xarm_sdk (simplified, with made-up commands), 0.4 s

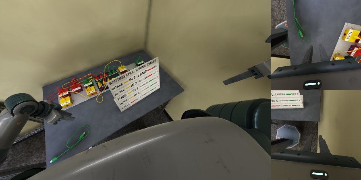R 227 -582 1147, 25 2 -97, 8 -100 0, 28. L 397 316 944, 5 -10 -99, 87 50 0, 28. Base. Head -19 58. Camera 117 -23 1525, 49 -17 -85, -33 -95 0
right.set_servo_cartesian([227.4, -582.4, 1147.1, 179.8, -14.4, 4.8])
right.set_gripper_position(185)
left.set_servo_cartesian([397.5, 316.3, 944.1, -179.9, 6.4, 119.9])
left.set_gripper_position(185)
base.move(0.0, 0.0, 0.0)
head.move(-19.0, 58.4)

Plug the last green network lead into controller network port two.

right.set_servo_cartesian([227.2, -582.5, 1147.0, 179.8, -14.4, 4.8])
left.set_servo_cartesian([354.9, 344.1, 931.8, -179.9, 16.7, 129.2])
base.move(-0.1, 0.0, 0.0)
